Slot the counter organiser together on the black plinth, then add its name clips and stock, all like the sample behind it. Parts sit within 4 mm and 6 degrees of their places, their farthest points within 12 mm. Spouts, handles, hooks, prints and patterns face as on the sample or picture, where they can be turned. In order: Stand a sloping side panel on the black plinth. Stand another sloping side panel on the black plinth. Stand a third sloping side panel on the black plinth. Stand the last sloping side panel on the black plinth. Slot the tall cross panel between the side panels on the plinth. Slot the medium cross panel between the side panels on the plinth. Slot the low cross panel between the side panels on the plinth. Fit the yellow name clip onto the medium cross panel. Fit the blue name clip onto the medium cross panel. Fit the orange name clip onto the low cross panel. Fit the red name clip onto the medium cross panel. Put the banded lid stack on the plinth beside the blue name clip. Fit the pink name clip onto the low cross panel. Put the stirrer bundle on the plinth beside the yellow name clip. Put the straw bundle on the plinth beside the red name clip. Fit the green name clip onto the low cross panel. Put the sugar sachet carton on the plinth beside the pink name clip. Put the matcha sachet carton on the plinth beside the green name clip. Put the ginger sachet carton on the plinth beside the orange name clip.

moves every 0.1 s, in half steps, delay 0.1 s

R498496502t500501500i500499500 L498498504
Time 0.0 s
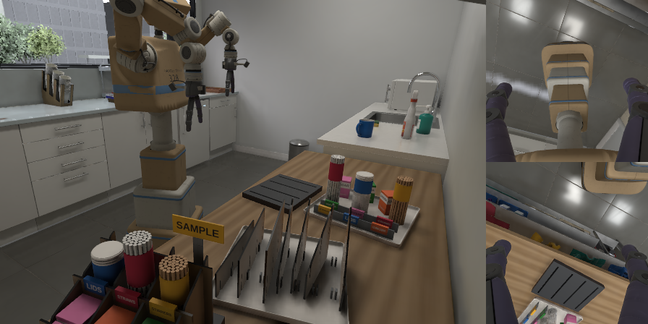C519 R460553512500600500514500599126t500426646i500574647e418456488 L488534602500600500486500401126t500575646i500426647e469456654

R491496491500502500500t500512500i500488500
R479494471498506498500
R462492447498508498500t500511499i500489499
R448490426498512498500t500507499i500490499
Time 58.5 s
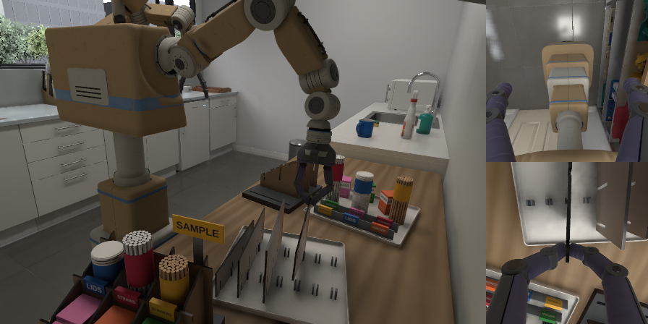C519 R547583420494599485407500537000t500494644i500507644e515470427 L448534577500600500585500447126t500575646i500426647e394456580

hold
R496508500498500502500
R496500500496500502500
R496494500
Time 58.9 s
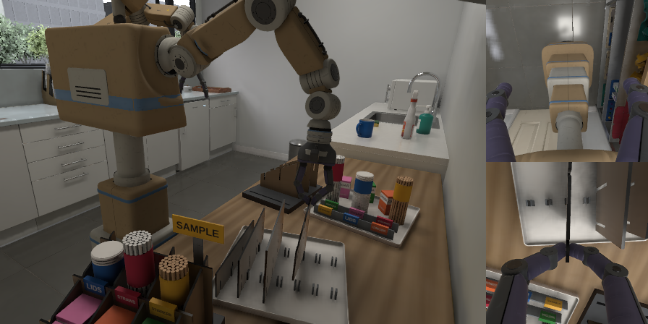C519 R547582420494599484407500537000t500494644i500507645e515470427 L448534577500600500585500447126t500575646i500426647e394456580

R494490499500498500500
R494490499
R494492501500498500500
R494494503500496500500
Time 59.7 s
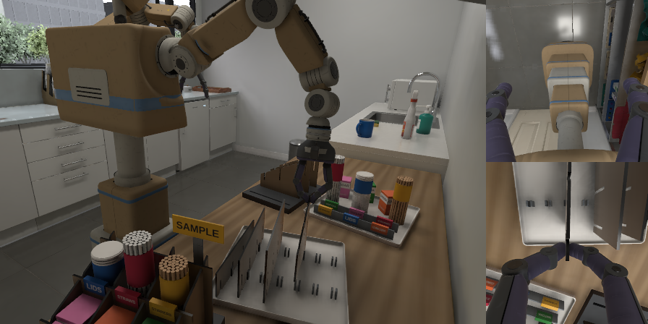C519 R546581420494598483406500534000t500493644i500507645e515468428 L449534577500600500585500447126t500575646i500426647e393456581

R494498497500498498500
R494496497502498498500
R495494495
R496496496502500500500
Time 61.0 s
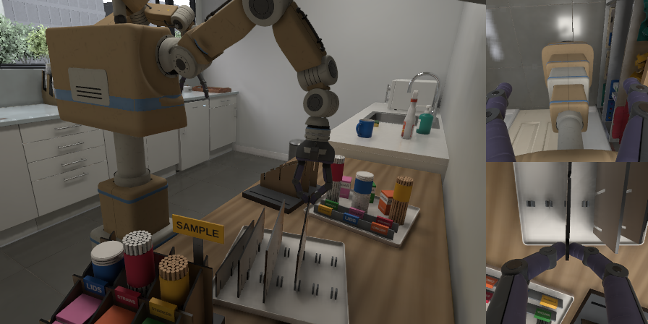C519 R546581419495599485405500532001t500491645i500509646e513467427 L449534577500600500585500447126t500575646i500426647e393456581

hold
Ri500502500
Rt500498501i500503501
Rt500497501
Ri500503501
Rt500498501
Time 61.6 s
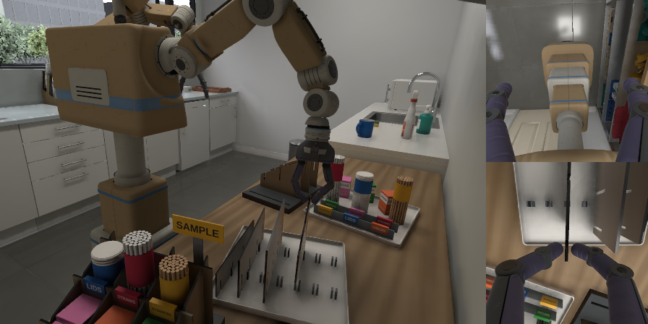C519 R546581419495599485405500532010t500486645i500513646e513467427 L449534577500600500585500447126t500575646i500426647e393456581

hold
Rt500499501
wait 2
R496478500
R496458500
R496442498500500502500
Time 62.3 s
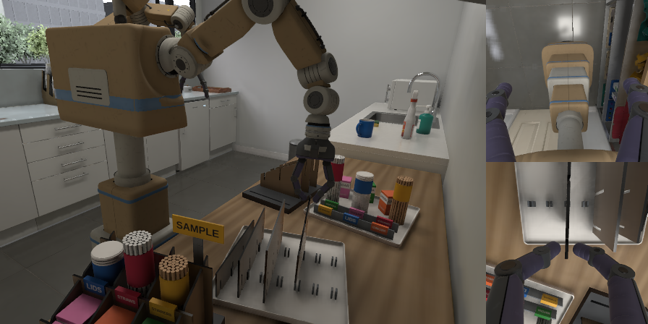C519 R546578419495599485405500532013t500484646i500515646e512466427 L449534577500600500585500447126t500575646i500426647e393456581

R495438491496500504500
R492456479489500507500
R488482466482502512500
R483508452474502517500
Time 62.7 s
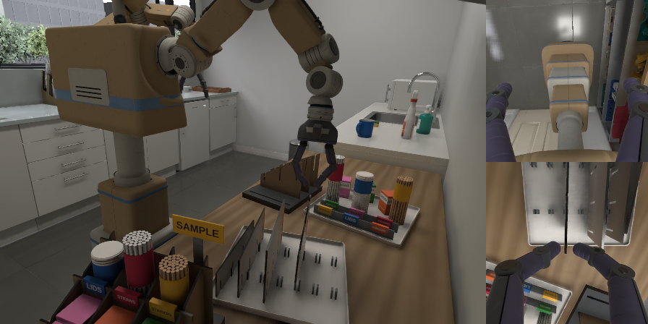C519 R544568416491598480405498532013t500484646i500515646e510459429 L448534577500600500585500447126t500575646i500426647e393456581

R480526443468502518500
R481530452472502515500
R486524468481502510500
R490512485
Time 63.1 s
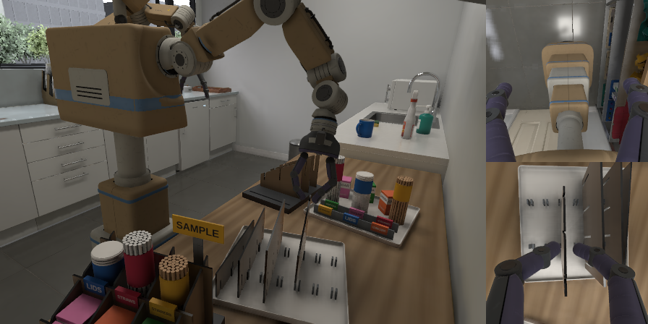C519 R541573405479590461407493535013t500484646i500515646e519466434 L449534577500600500585500447126t500575646i500426647e393456581

R495502495498500502500
hold
hold
R498516500498500500500
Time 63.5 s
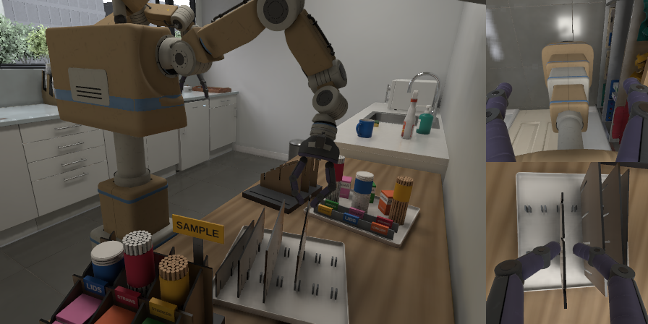C519 R540575404477588459407492535013t500484646i500515646e521469435 L448534577500600500585500447126t500575646i500426647e393456581

R498534498
R498540498498498498500
R496536498498498498500
R495530495
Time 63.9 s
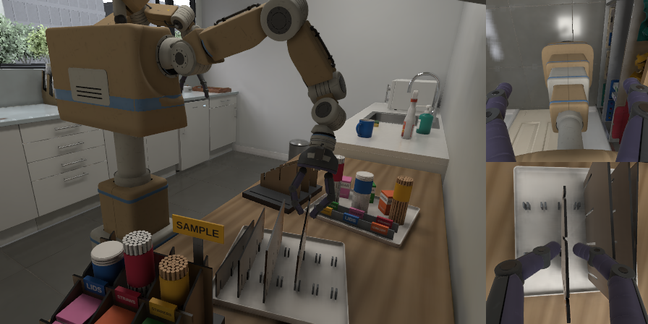C519 R541582404478588458407493535013t500484646i500515646e523474435 L449534577500600500585500447126t500575646i500426647e393456581

R495524495
R496512498
R496502500
hold
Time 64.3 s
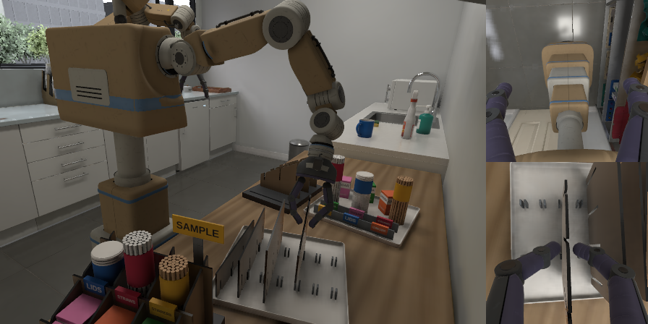C519 R541587403478588457407493535013t500484646i500515646e525479435 L449534577500600500585500447126t500575646i500426647e393456581

Rt500506500i500496501
hold
Rt500506500i500495500
Rt500506500i500494500
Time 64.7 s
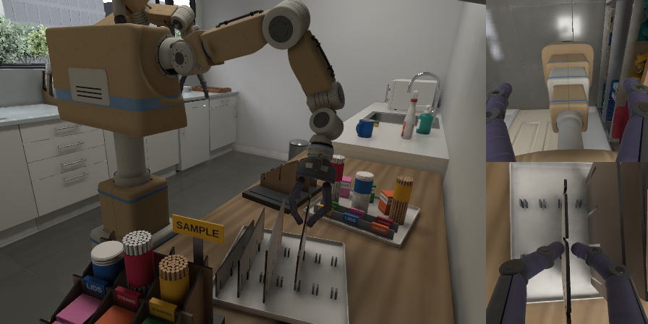C519 R540587403478588457406493535006t500489646i500512647e524479435 L449534577500600500585500447126t500575646i500426647e393456581

R498494500t500505500i500494500
R498484500t500501499i500499499
R496474500t500511494i500482491
R496464500t500523486i500467478
